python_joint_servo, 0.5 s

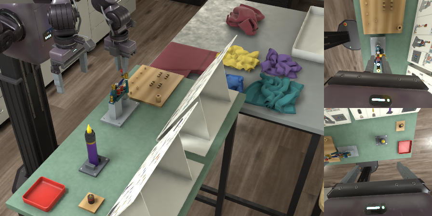R joints 163 36 -145 101 -84 51 129, 442 -290 328, 0 0 -100, 0 -100 0, 110. L joints 141 5 -125 102 -51 44 -89, 438 -5 195, 0 1 -100, 99 -10 0, 19. Torso joints 753. Base. Camera 1134 -1083 1047, -34 69 -63, 90 44 0
right.servo_j([2.852, 0.629, -2.539, 1.759, -1.469, 0.889, 2.246])
right.gripper.move(0.110)
left.servo_j([2.457, 0.080, -2.184, 1.781, -0.887, 0.760, -1.561])
left.gripper.move(0.019)
torso.move(0.753)
base.move(0.000, 0.000, 0.000)

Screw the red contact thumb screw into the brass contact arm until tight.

left.servo_j([2.314, 0.143, -2.028, 1.736, -1.128, 0.677, -0.644])
